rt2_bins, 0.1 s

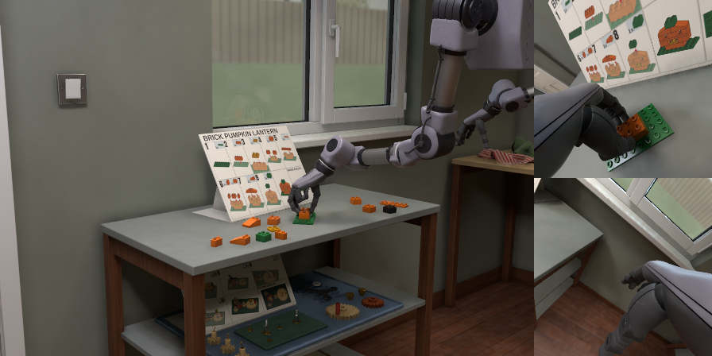R 365 -428 198, 0 0 -100, 100 0 0, 96, tips 15 -12 123, 26 105 124, 5 106 125, -16 106 122, -40 102 103. L 504 293 33, 0 0 -100, -75 -66 0, 25, tips 15 -26 124, 22 -66 126, 5 -66 125, -12 -43 56, -28 -40 51. Base. Camera -833 1570 477, 75 -63 -18, -64 -77 0

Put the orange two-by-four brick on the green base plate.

0 128 128 128 128 128 128 0 128 128 128 128 128 128 128 128 128 128 128 128 128 128 128 128 128 126 128 128 128 229 128 128 128 128 128 128 128 128 128 128 128 128 128 128 128 128 128 128
